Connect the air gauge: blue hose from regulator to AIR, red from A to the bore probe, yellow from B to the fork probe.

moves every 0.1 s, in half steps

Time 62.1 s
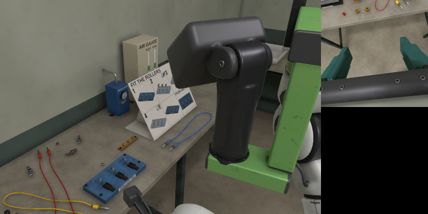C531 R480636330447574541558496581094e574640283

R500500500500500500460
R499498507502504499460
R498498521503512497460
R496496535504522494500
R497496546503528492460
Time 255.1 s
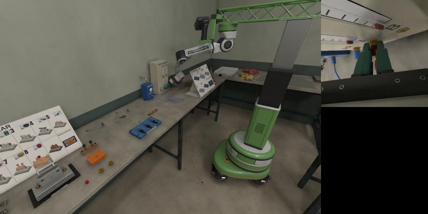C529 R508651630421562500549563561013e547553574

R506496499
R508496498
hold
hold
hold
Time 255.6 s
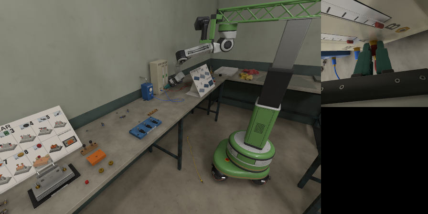C529 R508651630421561501549563561013e547553574

hold
hold
hold
hold
hold
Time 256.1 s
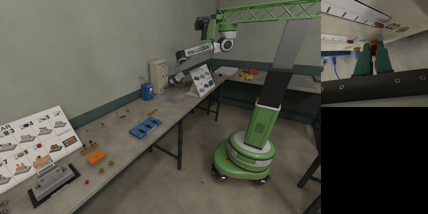C529 R508651630421561501549563561013e547553573

hold
hold
hold
hold
hold
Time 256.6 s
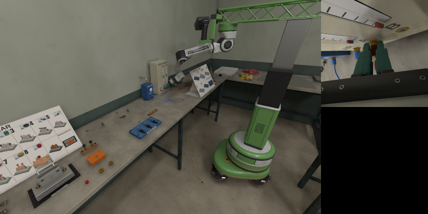C529 R508651630421561501549563561013e547553573

hold
hold
hold
hold
hold
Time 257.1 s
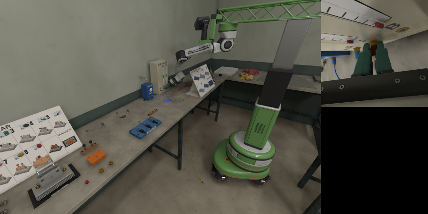C529 R508651630421561501549563561013e547553573

hold
hold
hold
hold
hold
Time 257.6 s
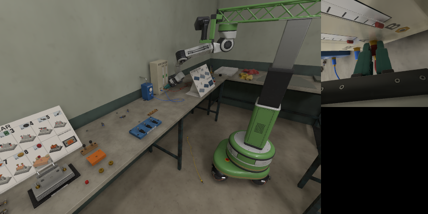C529 R508651630421561501549563561013e547553573

hold
hold
hold
hold
hold
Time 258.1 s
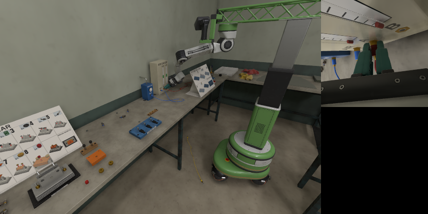C529 R508651630421561501549563561013e547553573

hold
hold
hold
hold
hold
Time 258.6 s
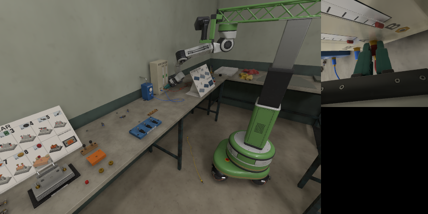C529 R508651630421561501549563561013e547553573

hold
hold
hold
hold
hold
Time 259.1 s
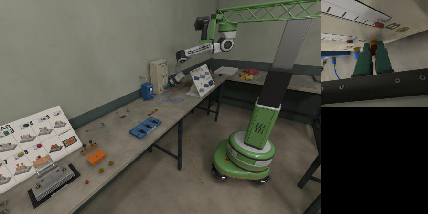C529 R508651630421561501549563561013e547553573

hold
hold
hold
hold
hold
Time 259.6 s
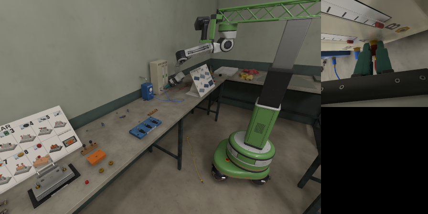C529 R508651630421561501549563561013e547553573

hold
hold
hold
hold
hold
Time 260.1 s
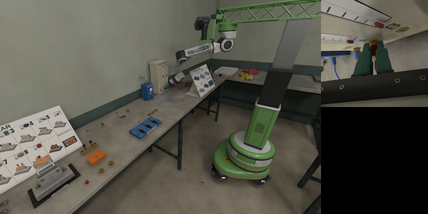C529 R508651630421561501549563561013e547553573

hold
hold
hold
hold
hold
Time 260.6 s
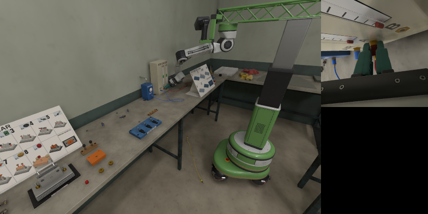C529 R508651630421561501549563561013e547553573

hold
hold
hold
hold
hold
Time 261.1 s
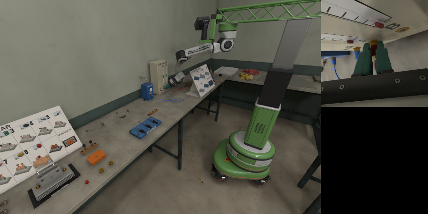C529 R508651630421561501549563561013e547553573

hold
hold
hold
hold
hold
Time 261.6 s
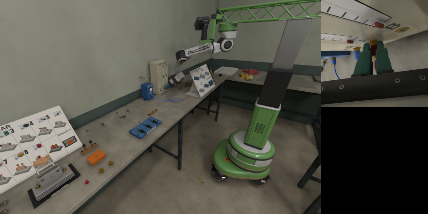C529 R508651630421561501549563561013e547553573

hold
hold
hold
hold
hold
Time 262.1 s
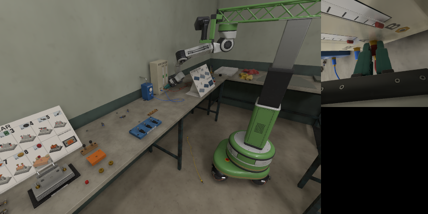C529 R508651630421561501549563561013e547553573

hold
hold
hold
hold
hold
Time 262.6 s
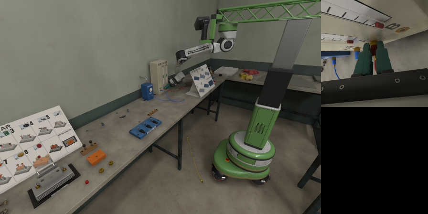C529 R508651630421561501549563561013e547553573

hold
hold
hold
hold
hold
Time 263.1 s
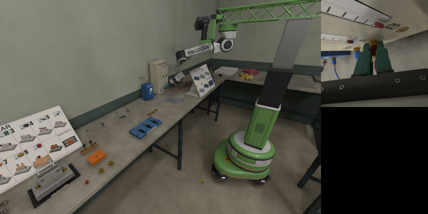C529 R508651630421561501549563561013e547553573

hold
hold
hold
hold
hold
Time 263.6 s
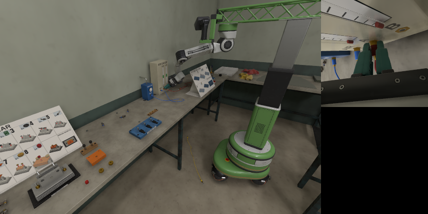C529 R508651630421561501549563561013e547553573

hold
hold
hold
hold
hold
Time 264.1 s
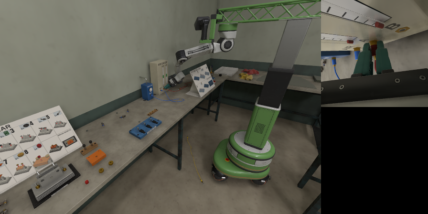C529 R508651630421561501549563561013e547553573

hold
hold
hold
hold
hold
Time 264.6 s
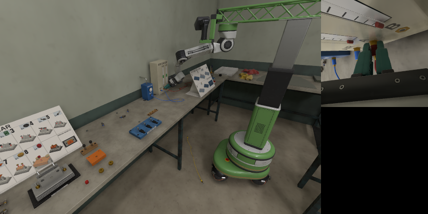C529 R508651630421561501549563561013e547553573

hold
hold
hold
hold
hold
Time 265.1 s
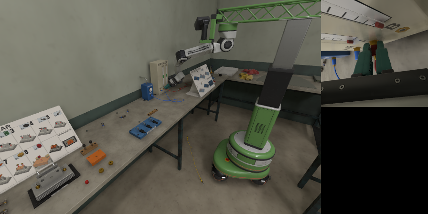C529 R508651630420561501549563561013e547553573

hold
hold
R504498498500500500517
R502498499
R500498500
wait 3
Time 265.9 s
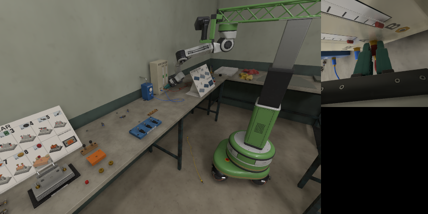C529 R508651630420561501549563561017e547553573

hold
hold
hold
hold
hold
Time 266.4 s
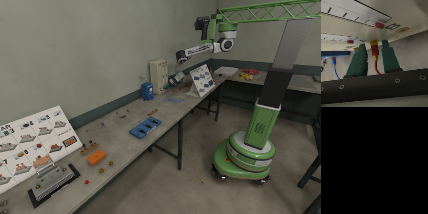C529 R508651630421561501549563561030e547553573

R518486500500496500500
R537470501501492497500
R549458508503482494500
R549452510504472491500
R544454515504466491500
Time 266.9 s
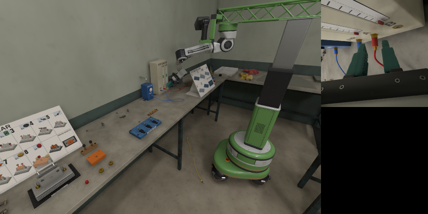C529 R516643631423564493544560567030e546550575

R537458514506462490500
R531462515507462492500
R529464516507464492500
R530468518510464493500
R530472518510464493500
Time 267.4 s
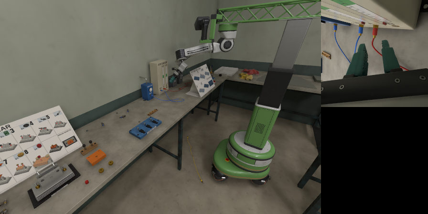C529 R525633636434571474523552582030e547551580

R531476520510464493500
R532482521511464494500
R531492520512464496500
R532500521512464498500e509510529
R533508523513464500500e509502538
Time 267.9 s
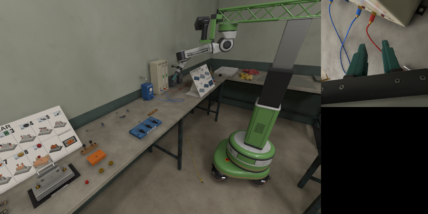C529 R533630641448577462497542591030e549555587

R534514525514464501500e509498538
R534520525514464501500e512504539
R534522525514466504500e514514535
R535524527514466504500
R535524527514466506500
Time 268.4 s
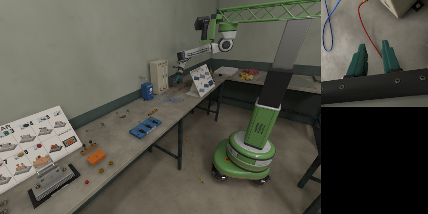C529 R542635648459581458467530589030e553557596

R535522527514466509500
R536522526514466509500
R536520526513466511500e519514531
R538518525511466512500e518502538
R538514525510468515500e518502538
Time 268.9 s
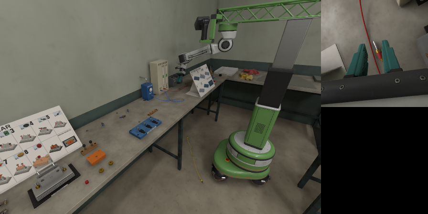C529 R550640654465582456441518579030e558563604

R539512522508468516500e520504537
R537514519507468517500e523500542
R534518516507472517500
R523526508505480513500
R513530500502486508500
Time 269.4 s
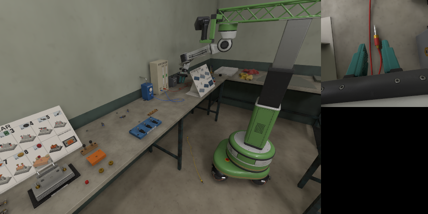C529 R560645659466581452420502560030e563565613

R503520496
hold
hold
hold
R493512495500504500492
R485528490500506500500
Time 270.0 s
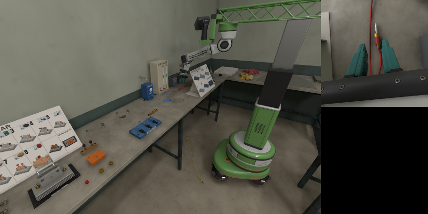C529 R560649658465580451419500558030e564567613

R480542484500508500500
R477544483500508500500
R484538486501506502500
R488530490501504502500
R494524492
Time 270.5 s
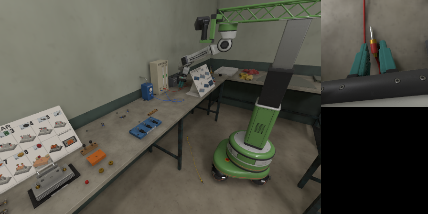C529 R555659655462580453422500563022e565571611

R494520494
R498512496
hold
R500500500
R500500500500500500478
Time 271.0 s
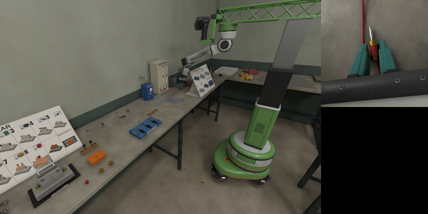C529 R554662654462580453422500563022e566573610

hold
hold
hold
hold
hold
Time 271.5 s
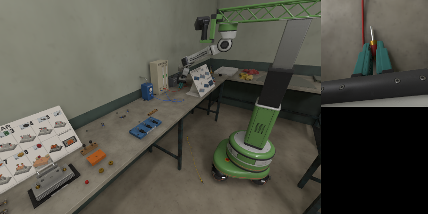C529 R554662654462580453422500563013e566573611

hold
hold
R501476502500504500500
R504452507500510500500
R511438517500520500500e479458500
R519442524500530500500e483456507
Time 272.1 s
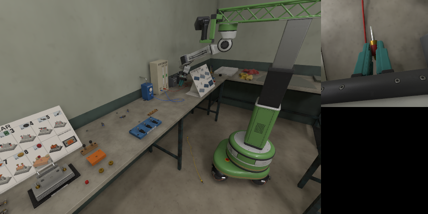C529 R556652656457580458429499571013e563568610

R522450529500536500500e488460511
R522458529499538498500
R521464532499538498500
R521470534500538500500
R519474535500538500500
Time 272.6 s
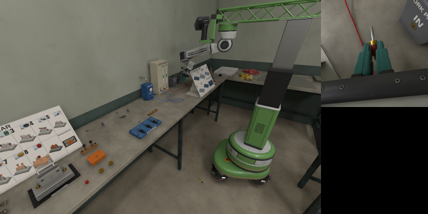C529 R561643664446580474457500590013e560559612

R517476536500538500500
R517478536500538500500
R517480536501538502500
R518482538500538500500
R518482538500538500500e500470513
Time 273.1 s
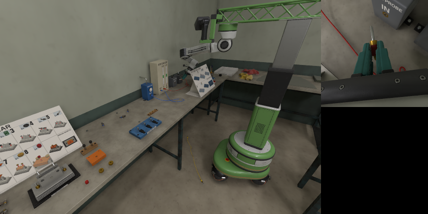C529 R566637674440580494490500599013e560553616

R516482539500540500500
R517482536500540500500
R517482536500538500500
R518484538500538500500
R521490539502538499500
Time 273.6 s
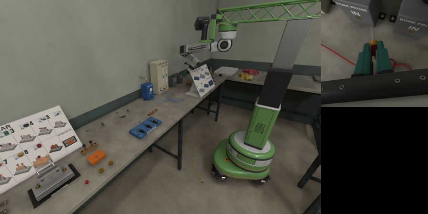C529 R570633684442580515525500597013e560547618

R521498539502538499500
R522508541500538500500
R524522544500538500500
R525546546500538500500
R523564542500534500500e518528517
